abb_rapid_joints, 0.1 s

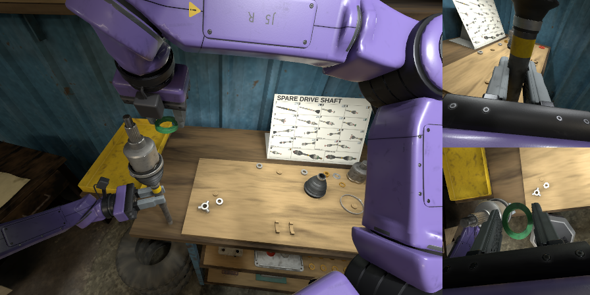R joints 138 27 83 100 70 118 60, 451 -60 486, 41 -10 -90, -45 -89 -11, 45. L joints 92 33 48 83 55 -73 64, 492 9 191, -16 -99 0, -99 16 0, 25. Torso joints 835. Base. Head -23 45. Camera 124 -32 714, 65 -28 -71, -40 -92 0
T_ROB_R: MoveAbsJ [137.9,26.6,83.3,100.2,69.6,118.0,59.7], vmax, fine, tool0;
T_ROB_R: g_MoveTo 44.9;
T_ROB_L: MoveAbsJ [92.3,32.6,48.3,83.2,55.1,-73.2,64.1], vmax, fine, tool0;
T_ROB_L: g_MoveTo 24.6;
Set_torso [835.0];
Set_base [0.0,0.0,0.0];
Set_head [-23.4,45.0];

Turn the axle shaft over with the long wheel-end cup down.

T_ROB_R: MoveAbsJ [142.0,17.0,84.9,92.7,70.3,117.6,47.3], vmax, fine, tool0;
T_ROB_R: g_MoveTo 44.0;
T_ROB_L: MoveAbsJ [92.3,32.5,48.3,83.0,55.0,-73.1,64.0], vmax, fine, tool0;
T_ROB_L: g_MoveTo 14.5;
Set_head [-23.3,45.0];
